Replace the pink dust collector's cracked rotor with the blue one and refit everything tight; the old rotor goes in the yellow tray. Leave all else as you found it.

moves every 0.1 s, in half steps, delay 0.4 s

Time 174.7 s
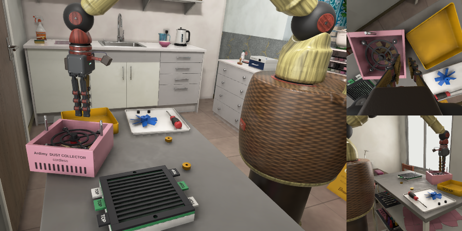C522 R433573441500600500506500600023e518442454

R504512502
hold
hold
R503496503500500500484
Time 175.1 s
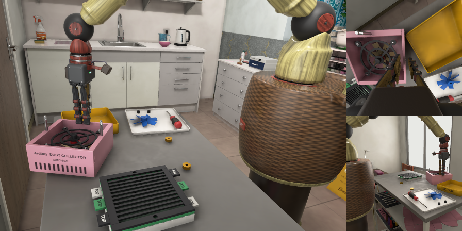C522 R432580441500600500506500600023e516446454

hold
hold
hold
hold
hold
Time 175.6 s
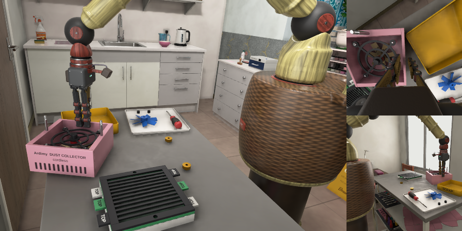C522 R433582442500600500506500600023e516447454

hold
hold
R504496502500500500497
hold
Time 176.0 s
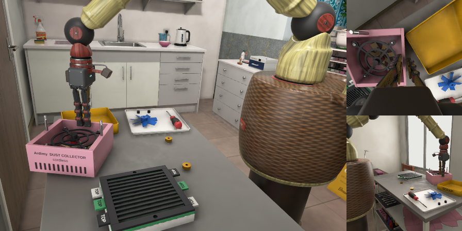C522 R433582442500600500506500600011e516447454

hold
hold
R509496499499494502500
R516494498499490502500
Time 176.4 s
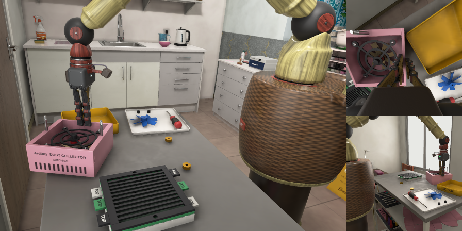C522 R433582441500600500506500600007e516447454

R528494494500484500500
R536494491500480500500
R532494491500478500500
R519494495500476500500
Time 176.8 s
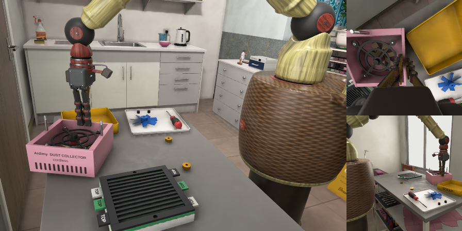C522 R433582441500600500504500600007e516447454

R507494499501470498500
R500494500501462498500
R497494501500458500500
R496494500500458500500
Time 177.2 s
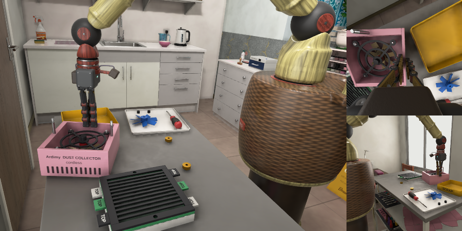C522 R438582439499600500492500600007e518443453

R494494500500458500500
R492494499500458500500
R493494495500458500500
R496494494500458500500
